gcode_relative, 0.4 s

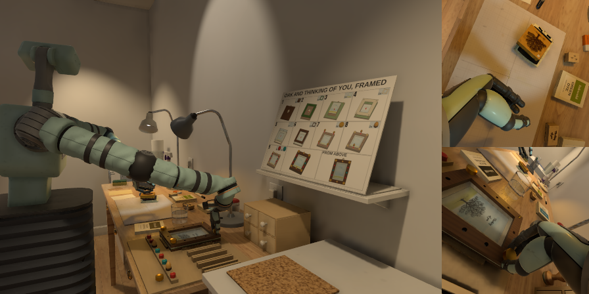R 591 -252 50, 0 0 -100, 12 99 0, 18, tips 13 20 105, 18 52 106, 3 50 106. L 446 241 112, 90 -15 -42, 33 -41 85, 13, tips 10 -16 105, 17 -43 105, 3 -42 105. Base. Camera 198 -1168 445, 41 91 -9, 91 -41 -1

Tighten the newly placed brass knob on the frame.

T1 G91 G1 X0.0 Y0.0 Z0.0 A0.0 B0.0 C0.0 S0.3
T1 M100 (thumb) 2.0 20.0 -5.7
T1 M100 (index) -0.7 -12.9 -5.3
T1 M100 (middle) 0.9 -0.1 -1.8
T2 G91 G1 X0.0 Y0.0 Z0.0 A0.0 B0.0 C0.0 S13.2
